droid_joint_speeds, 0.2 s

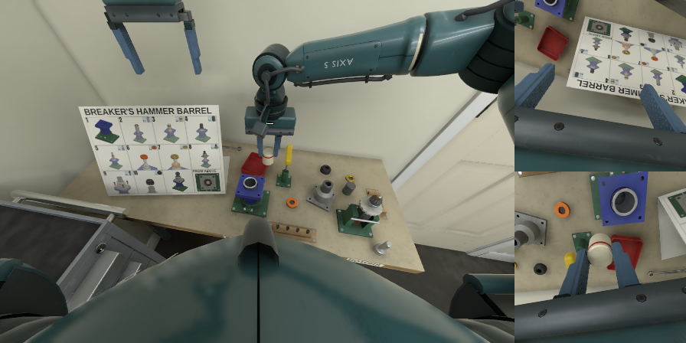R joints 109 16 -110 92 -72 76 -106, 456 -28 213, 1 -1 -100, 6 100 -1, 30. L joints 130 30 -113 77 -57 97 -138, 499 184 407, 0 0 -100, 0 100 0, 110. Torso joints 400. Base. Head 0 50. Camera 106 0 543, 64 0 -77, 0 -100 0

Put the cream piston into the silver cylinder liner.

[-0.14, -0.35, 0.04, 0.04, -0.07, -0.14, 0.28, 1.00, 0.00, -0.01, 0.00, 0.00, 0.00, 0.00, 0.01, 0.00, 0.000, 0.000, 0.000, 0.00, 0.00, 0.00]
